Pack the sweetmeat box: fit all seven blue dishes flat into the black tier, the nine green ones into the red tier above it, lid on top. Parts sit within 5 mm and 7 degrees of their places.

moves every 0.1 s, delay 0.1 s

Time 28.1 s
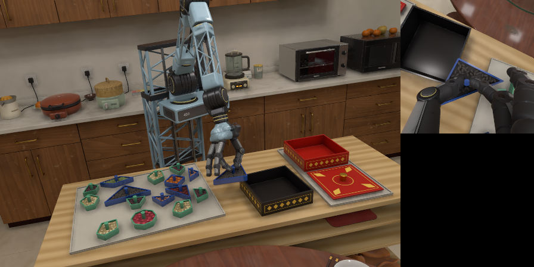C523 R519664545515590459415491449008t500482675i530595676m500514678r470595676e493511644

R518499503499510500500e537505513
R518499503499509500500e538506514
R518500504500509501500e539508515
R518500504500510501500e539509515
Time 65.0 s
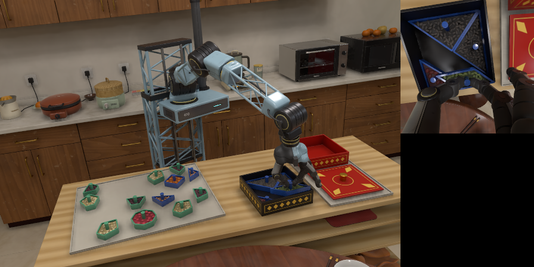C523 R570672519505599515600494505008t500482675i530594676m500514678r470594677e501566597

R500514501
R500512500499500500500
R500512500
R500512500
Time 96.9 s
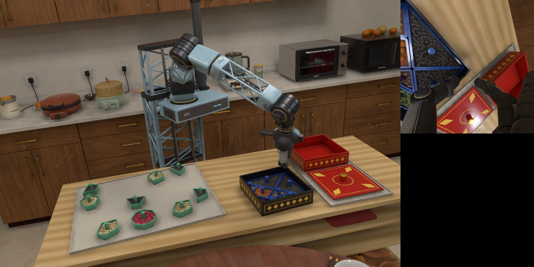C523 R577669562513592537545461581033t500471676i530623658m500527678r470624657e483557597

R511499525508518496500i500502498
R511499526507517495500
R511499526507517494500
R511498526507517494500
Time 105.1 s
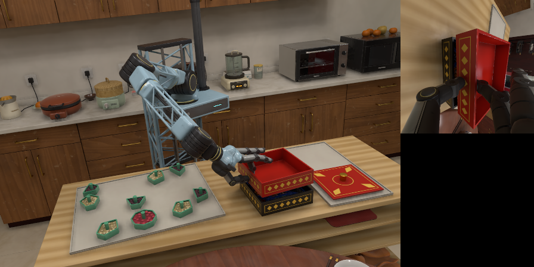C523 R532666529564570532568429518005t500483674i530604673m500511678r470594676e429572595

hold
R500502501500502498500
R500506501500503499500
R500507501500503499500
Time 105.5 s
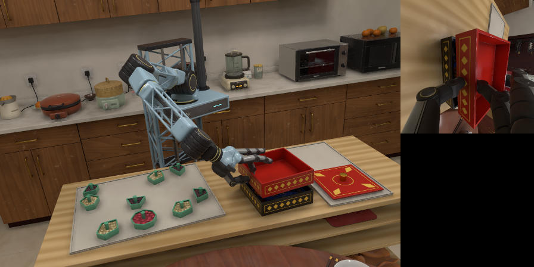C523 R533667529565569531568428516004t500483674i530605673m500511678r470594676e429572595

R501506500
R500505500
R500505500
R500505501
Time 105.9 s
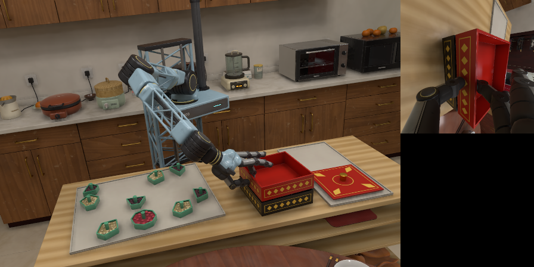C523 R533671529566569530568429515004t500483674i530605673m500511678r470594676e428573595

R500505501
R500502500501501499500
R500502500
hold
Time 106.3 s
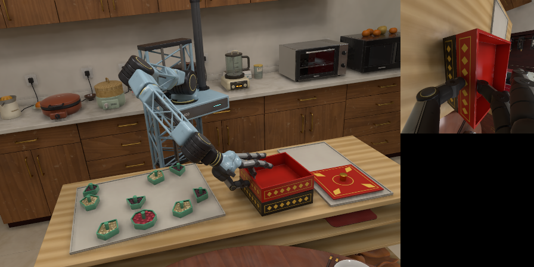C523 R533672529566569530569429514004t500484673i530605672m500511678r470594676e428574594

R500502500500500498500t500519493m500460473
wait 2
R500504500
R500505500
R500505500
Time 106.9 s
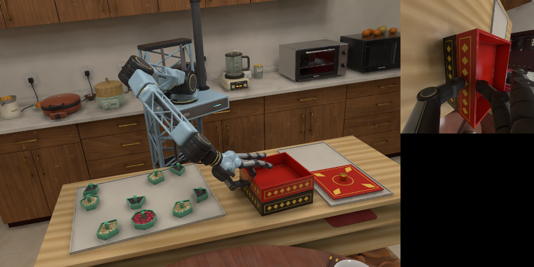C523 R533672529566569529568429515004t500484674i530605672m500512678r470594676e428574594

hold
hold
R501498500
R501492500
R501488501500500499500
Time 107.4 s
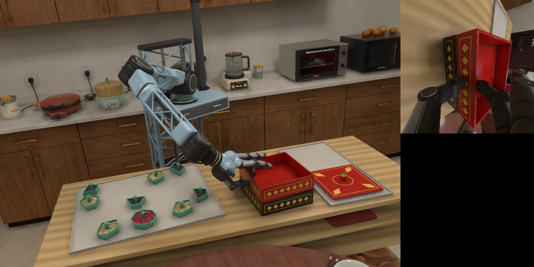C523 R533672529566569529569429515004t500485674i530605672m500512678r470594676e428574595

R500487501500500500500
R499492500500499500500
Rt500518492m500459471
hold
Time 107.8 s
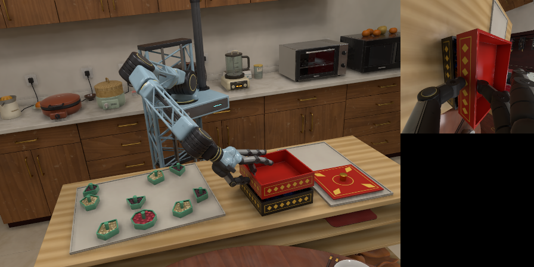C523 R533668529564571529570430516004t500484674i530605672m500512678r470594676e429571595

R500498501
hold
R499502500500500499500
R499505500
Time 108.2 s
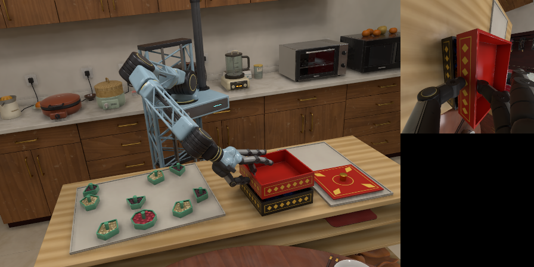C523 R533668529564571529570430516004t500484674i530605672m500512678r470594676e429571595

R499506500
R500506500
R500505500
R500505500
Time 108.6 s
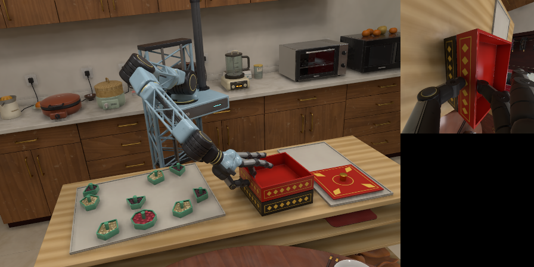C523 R533671529564571529570431516004t500484674i530605672m500512678r470594676e429572595

hold
Rt500517493
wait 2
R500503500500500500500t500508497i500502499m500477488
Rt500500499i500501500m500499500
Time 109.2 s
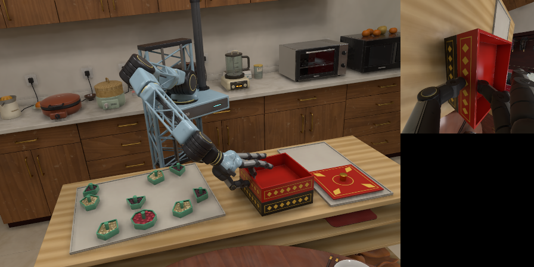C523 R533672529564571529570430516004t500485674i530605672m500512678r470594676e429573595

Rt500499500m500501500
Rt500499500
Rt500498501m500499499
Rt500497501i500501499m500499499r500502499
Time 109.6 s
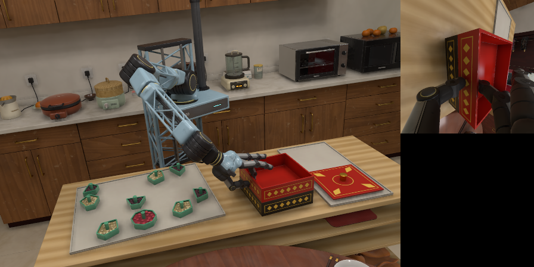C523 R532673529564571529570431516008t500485673i530605672m500516679r470594676e430573594

Rt500493501i500504497m500504499r500506498
Rt500486502i500508495m500511499r500517491
Rt500482502i500516489m500514499r500520489
Rt500489501i500514490m500509500r500519488
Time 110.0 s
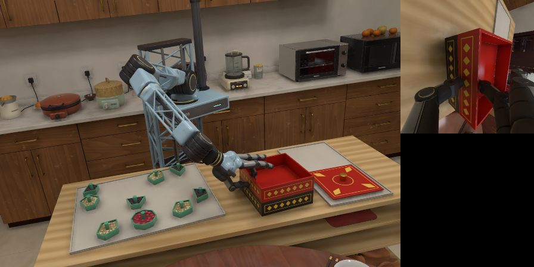C523 R533673529564571529570431516017t500478674i530604673m500519678r470601673e429573594

Rt500496501i500508494r500513490
Rt500502500i500510491m500500501r500509493
Rr500506495
Ri500510492m500499500
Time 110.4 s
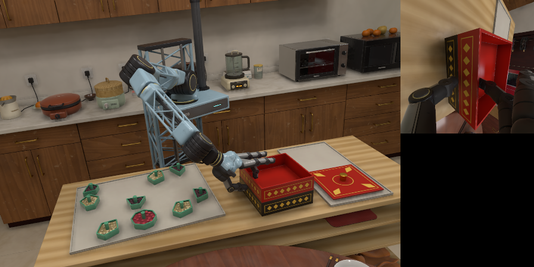C523 R533673529564571529570430516036t500469676i530615665m500528678r470621660e429573594

R500494500i500507494r500501499
R500483501i500506494r500502498
R497472500499499501500i500505496
R491465499499497503500i500505496
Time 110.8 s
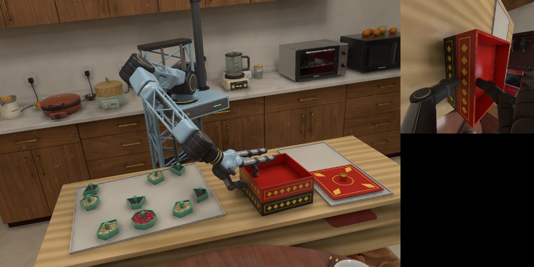C523 R533670529564571529570430516034t500470676i530621660m500527678r470623659e429571595

R481469497498494506500i500503497
R469480496496490509500i500502498
R460491495494486510500t500503500i500501499m500497500r500502498
R457496494494485511500t500504500m500495500
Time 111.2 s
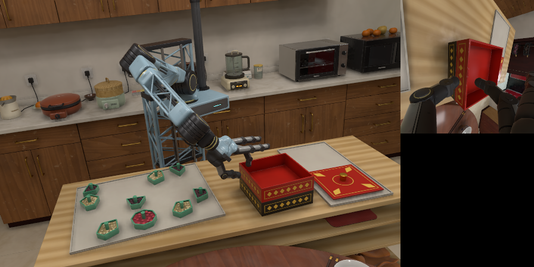C523 R524657528556577531574437525034t500470676i530624658m500527678r470623659e431562599

R457497494493486511500t500504500
R458498494492486511500t500504500m500496500
R457499495492486511500i500499501m500495499r500502498
R458500495491486511500t500509497i500495505m500486495r500499500
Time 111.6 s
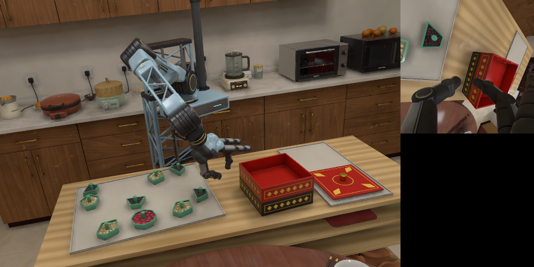C523 R505656524537587531574452547025t500474676i530625657m500522678r470622660e432557601

R458502495491485510500t500502500i500500499m500500501r500503497
R457505495490485509500t500504499i500499500m500495499r500503497
R457511495490486509500t500498502i500504496m500507503r500508493
R457516495489486508500t500498501i500505496r500505496e487492510
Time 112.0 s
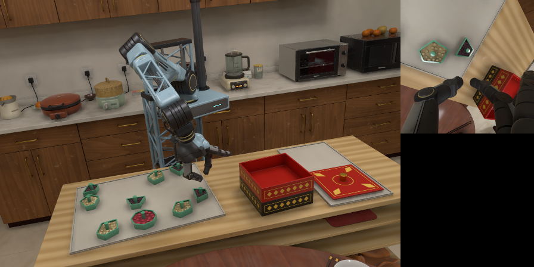C523 R487657521519595524567469568015t500479675i530620661m500517677r470619662e430552605

R461523496490487507500i500505496m500505501r500505496e485497508
R467532497491490505500i500504496
R478535498494493504500
R490530499497497502500
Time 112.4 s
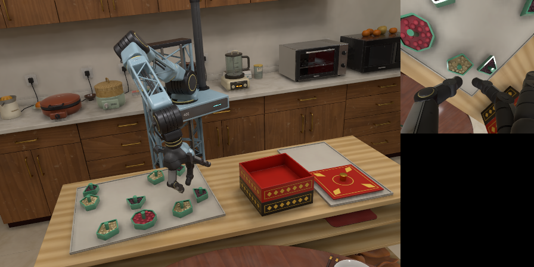C523 R470667519507599512555486583020t500477676i530624658m500521678r470624658e424551607

R497520500498499501500i500504496r500502498
R499509500
hold
R501500500
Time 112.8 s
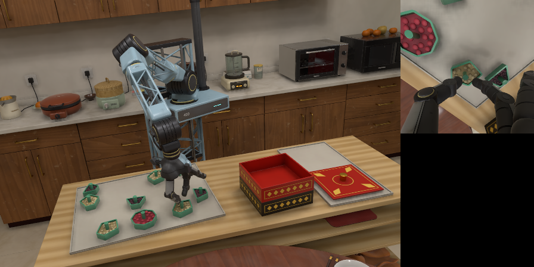C523 R467676518505599509552489585021t500477676i530621660m500521678r470623659e423554606

hold
hold
R500506500
R499513499
R499516499
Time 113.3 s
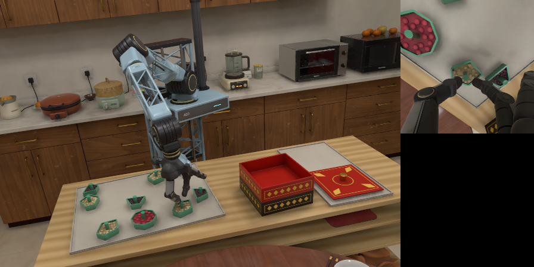C523 R467677518505599509552490585021t500477676i530622660m500521678r470623659e423554606

R500513500
R500507501
R500503500
hold
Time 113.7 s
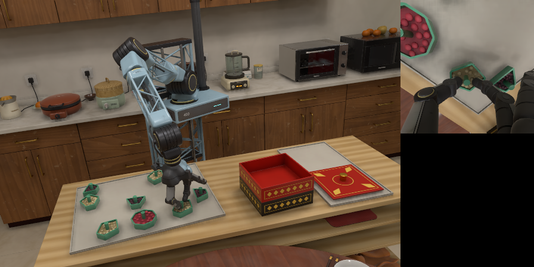C523 R467683518505599509552490585021t500477676i530622660m500521678r470623659e423557604

Rt500501500i500503497m500499500r500502498
Rt500504500m500495500
hold
Rt500504500m500495500
Rt500504500m500495500
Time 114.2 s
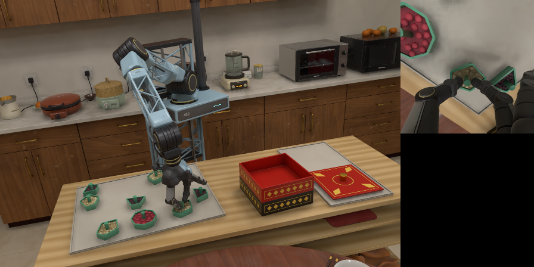C523 R467683518505599509552490585015t500480676i530621660m500518678r470622659e423557604

Rt500504500m500495500
Rt500501500m500498499
Rt500504499i500502499m500493497r500501499
Rt500507497i500497502m500488495r500496503
Ri500493506m500487494r500492506
Rt500509497i500492506m500486495r500492506
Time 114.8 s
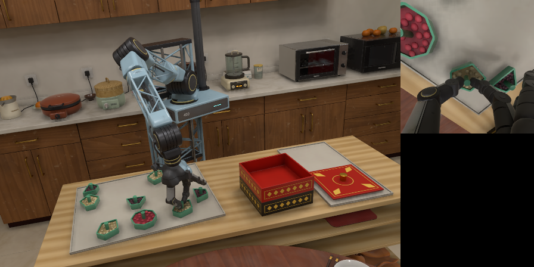C523 R467683518505599509552490585009t500482676i530621660m500515678r470620661e423557604

Ri500492506m500487495r500495504
Ri500492506r500499501
Ri500492505r500500499
Ri500493505r500499500
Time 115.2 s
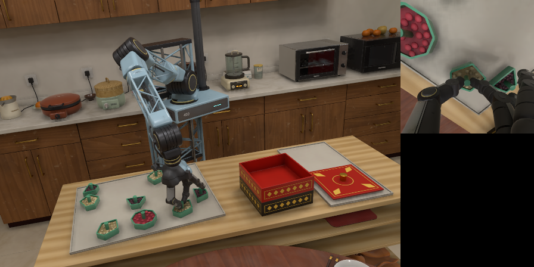C523 R467683518505599509552490585008t500483676i530612668m500514678r470609670e423557604

Ri500497502
Ri500497502r500494504
Ri500501499r500492504
hold
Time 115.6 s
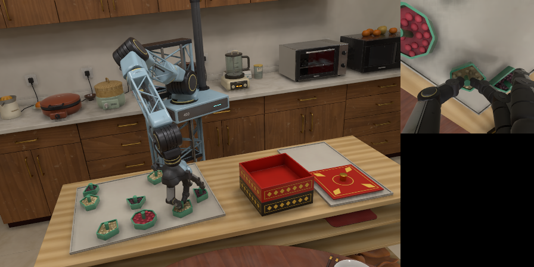C523 R467683518505599509552490585008t500483676i530605672m500514678r470607670e423557604

hold
R500490500r500496502
R500479501r500495502
R502465501
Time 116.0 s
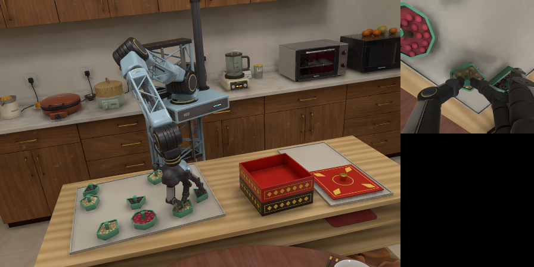C523 R467682518505599509552490585008t500483676i530603674m500514678r470599674e423556604

R506457502
R515454504e507478512
R524456508e510478511
R533463511501499500500e515479509
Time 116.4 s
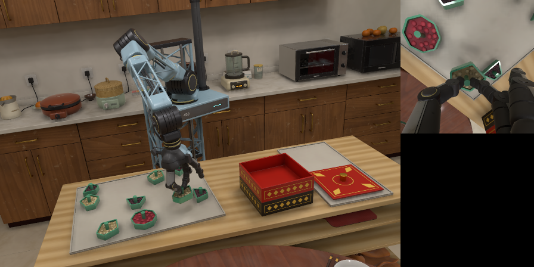C523 R470665519505599509552490585008t500483676i530603674m500514678r470594676e425547610

R540471514e518482506
R545480515501499500500e520486504
R547485515e521488502
R549492516500499500500e521491500
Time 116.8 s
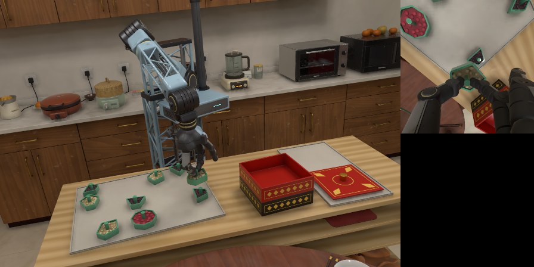C523 R486652525505599509551490585008t500483676i530603674m500514678r470594676e432539613

R550495516500499500500e521493498
R550498517
R550499516500499499500
R550499516
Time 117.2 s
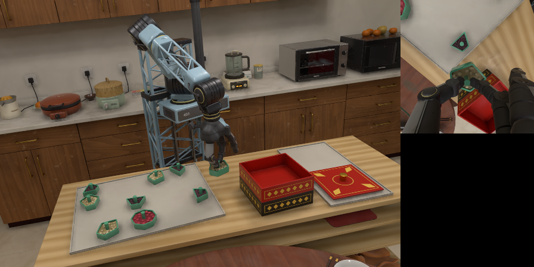C523 R507649533504599509551490586008t500483676i530603674m500514678r470594676e442535613

R549499517500499500500
R549499517
R550500516500499499500
R550500516
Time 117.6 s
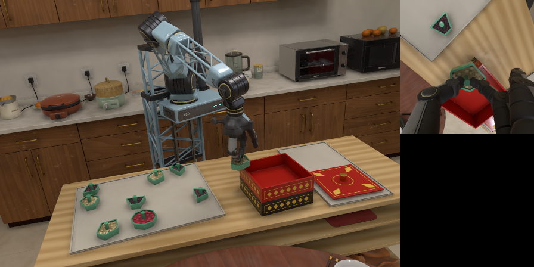C523 R528649540504600509550490586008t500483676i530603674m500514678r470594676e453534612

R549500516500499500500
R550499516500499500500e526505494
R549499516500499499500
R546501515
